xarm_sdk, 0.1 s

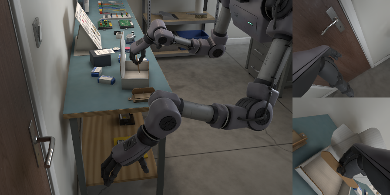R 443 -397 129, -2 -30 -95, 100 1 -2, 0, tips 15 39 124, 21 52 125, 5 52 125, -12 42 56, -28 39 51. L 593 425 146, 0 0 -100, -100 0 0, 96, tips 15 12 123, 26 -105 124, 5 -106 125, -16 -106 122, -40 -102 103. Base. Camera 643 1061 771, -14 -85 -51, -99 17 0
right.set_servo_cartesian([443.0, -397.0, 128.9, -178.6, 17.7, 91.0])
right.set_gripper_position(0)
right.move_thumb(14.9, 39.2, 123.9)
right.move_index(20.9, 52.2, 125.3)
right.move_middle(5.0, 51.7, 125.0)
right.move_ring(-11.7, 42.2, 55.8)
right.move_little(-27.6, 39.4, 51.4)
left.set_servo_cartesian([592.6, 424.6, 146.3, -180.0, 0.0, -90.0])
left.set_gripper_position(850)
left.move_thumb(15.0, 12.0, 123.1)
left.move_index(25.9, -105.4, 124.4)
left.move_middle(5.0, -106.2, 125.3)
left.move_ring(-16.1, -106.3, 121.7)
left.move_little(-39.7, -102.0, 103.2)
base.move(0.0, 0.0, 0.0)

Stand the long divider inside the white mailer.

right.set_servo_cartesian([450.3, -418.3, 114.2, -179.7, 18.0, 81.5])
right.move_thumb(17.0, 56.8, 117.2)
right.move_index(19.9, 42.8, 121.5)
right.move_middle(5.0, 43.0, 120.4)
right.move_ring(-11.5, 41.8, 56.6)
right.move_little(-27.2, 39.1, 52.1)
left.set_servo_cartesian([592.5, 424.8, 146.3, -180.0, 0.0, -90.0])
